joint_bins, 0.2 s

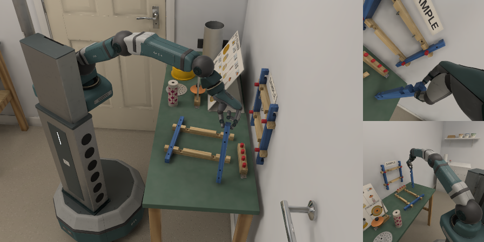R joints 89 50 42 48 -28, 74 -763 302, -28 -12 -95, 39 -92 0, 7, tips 16 31 124, 15 62 125, 6 45 64. Torso joints 607. Base. Camera -767 -1140 1095, 62 43 -65, 59 -81 2

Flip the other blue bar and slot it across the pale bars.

128 129 127 128 128 0 128 128 128 128 128 128 128 128 128 128 128 128 128
